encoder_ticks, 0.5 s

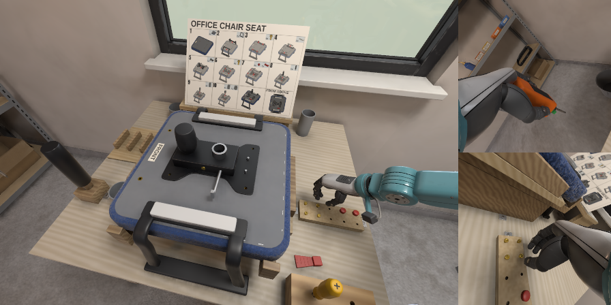R joints 81 77 -117 107 50 -15 26, 419 -356 71, 0 0 -100, 87 50 0, 17, tips 15 31 124, 24 63 125, 7 63 125. L joints 70 58 -41 66 37 -80 43, 583 599 300, -2 5 -100, -67 -74 -2, 35, tips 22 -21 124, 23 -72 126, 7 -69 125. Torso joints 292. Base. Camera 152 -11 645, 66 -9 -75, -14 -99 0
2970,2923,719,3264,2615,1882,2349,17,15,31,124,24,63,125,7,63,125,2846,2708,1586,2797,2471,1137,2541,35,22,-21,124,23,-72,126,7,-69,125,292,0,0,2048

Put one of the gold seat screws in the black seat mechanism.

2871,2890,780,3225,2502,1903,2447,18,15,31,124,24,63,125,7,63,125,2847,2709,1587,2799,2471,1135,2541,20,22,-63,107,21,-47,118,6,-51,117,292,0,0,2048
